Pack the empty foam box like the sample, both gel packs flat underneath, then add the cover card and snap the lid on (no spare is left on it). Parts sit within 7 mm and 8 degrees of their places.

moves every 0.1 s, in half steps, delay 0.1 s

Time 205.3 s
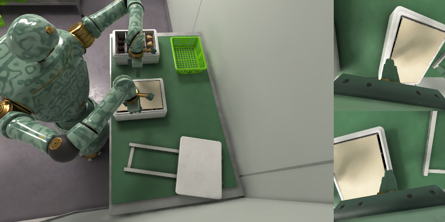C565 R483701344522598501514498401000e427651286 L477700394502598479513479403000e465653477

R546490413501514492500 L498460506532500503500
R554488401501516492500 L498468506525500502500
R558486397501516492500 L498482506515500500500
R558486397500518491500 L498492504
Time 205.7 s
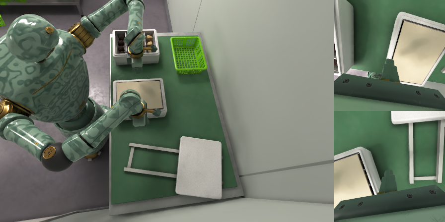C565 R493699325527596500503499400000e424651279 L477692395500600499513499401000e467642468

R559486395500518491500
R559488395500518491500
R559488395500518491500
R558488397500518491500
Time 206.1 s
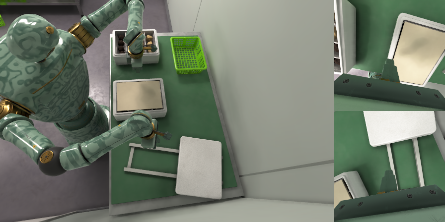C565 R506696302533594496490499400000e422652275 L477692396501600500513500401000e467640467

R558486397498516488500
R556488400498516490500
R547490418499514493500
R534492443499510493500
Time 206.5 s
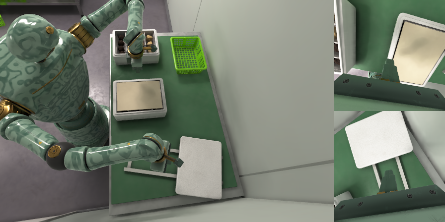C565 R518694279537592492478500402000e425654280 L477692395501600500513500401000e467640467

R519494471498506495500
hold
hold
hold
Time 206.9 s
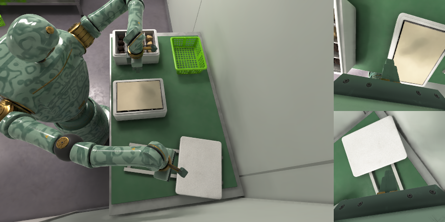C565 R522693274539591490474500403000e429655287 L477692396501600500513500401000e467640467

hold
hold
hold
R499498502
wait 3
B501498503
B505492512
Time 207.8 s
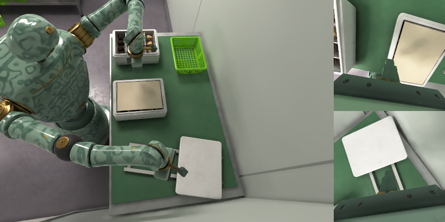C565 R522693274540591489474500403000e429655287 L477692396501600500513500401000e467640467

B510485523
B514480531
B515478535
B514479533
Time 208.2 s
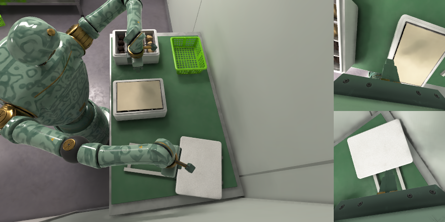C565 R528693277540591491479500402000e436655285 L477692396501600500518500402000e463640467

B511483526
R497498501 B507490515
hold
hold
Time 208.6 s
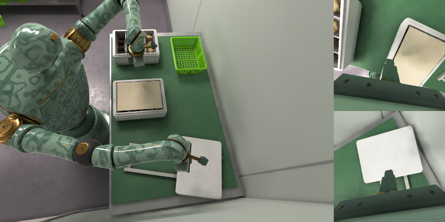C565 R539693283540591495488500401000e445655283 L478692397501600500526500404000e458640467

hold
hold
hold
hold
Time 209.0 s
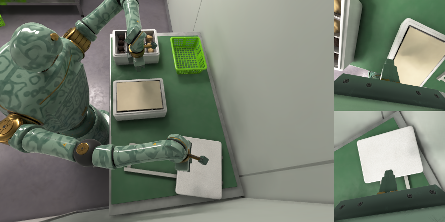C565 R539693283541591495488500401000e445655283 L478692397501600500527500404000e458640467

hold
R497520501
R497546501
R498566499
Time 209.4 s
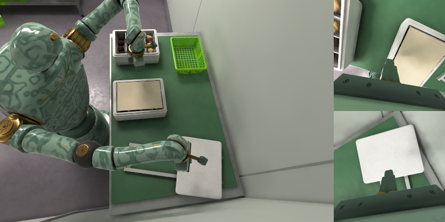C565 R539696283541591495488500401000e445656282 L478692397501600500526500404000e458640467

R498572499
R497562501
R497542501
R499520502
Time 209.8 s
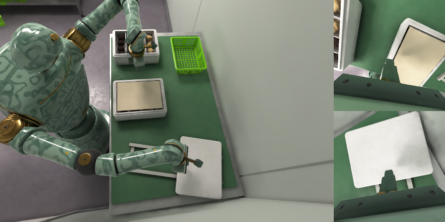C565 R539711283540591495488500401000e445663276 L478692397501600500526500404000e458640467

R499506502
hold
hold
R498514499502500501500
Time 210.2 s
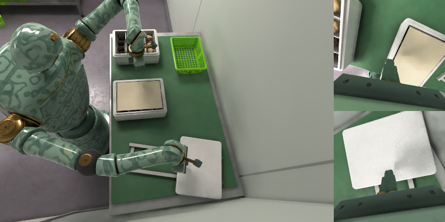C565 R539712283541591495488500401000e445665276 L478692397501600500526500404000e458640467

R498528499
R498528499
R500520500
R500510500
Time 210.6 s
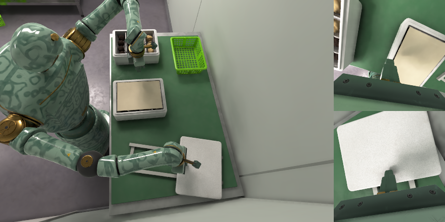C565 R539718283540592496488501401000e445667276 L478692397501600500526500404000e458640467

hold
hold
R491500500
R479500504
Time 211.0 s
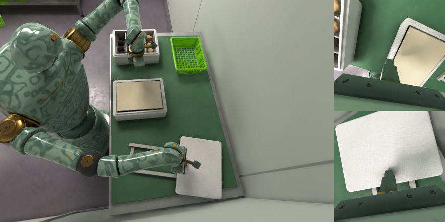C565 R539718283540591496488501401000e445668276 L478692397501600500526500404000e458640467

R470500504
R466500503
R468502504500500500500
R470502504
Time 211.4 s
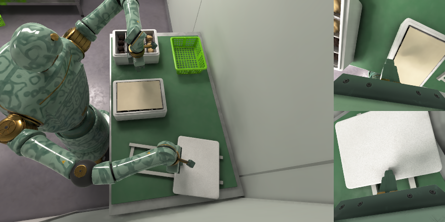C565 R533719284541591496488501401000e441667268 L478692397501600500526500404000e458640467

R475502502
hold
hold
hold
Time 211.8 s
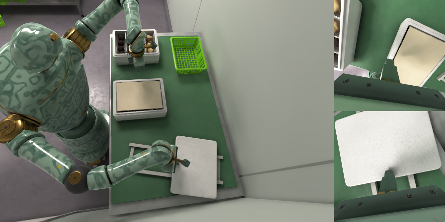C565 R529719284541591496488501401000e438667262 L478692397501600500526500404000e458640467

R500502500
R500504500
R491506500
R477504503
R465504505
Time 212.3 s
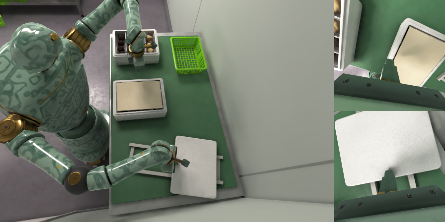C565 R528719285541591496488501401000e438667262 L478692397501600500526500404000e458640467

R463504506500502500500
R463504504
R463504504
R472504503
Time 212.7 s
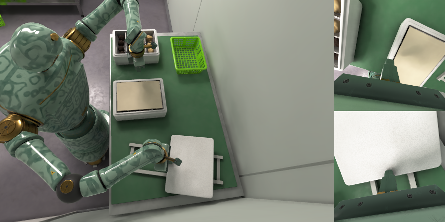C565 R520719286541591495487501401000e433666256 L478692397501600500526500404000e458640467

R487502501
hold
hold
hold
R520480500498500495500
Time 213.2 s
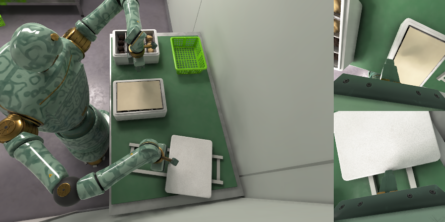C565 R518720286540591495487501401000e431666253 L478692397501600500526500404000e458640467

R545466496497498488500
R582470492498498480500
R612484488497500472500
R622494485496500470500
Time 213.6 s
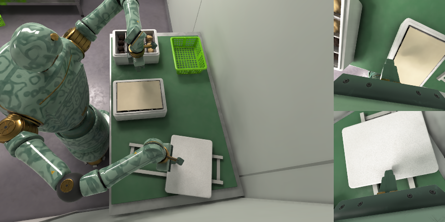C565 R528715285548588495488500401000e435666258 L478692397501600500526500404000e458640467

R609500486496500470500
R568512490
R526522496
R507516499
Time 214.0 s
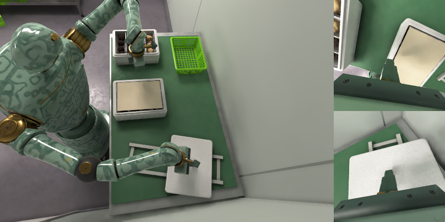C565 R549716282562578493488500401000e443672272 L478692397501600500526500404000e458640467

R501504498499500497500
hold
hold
R500500500
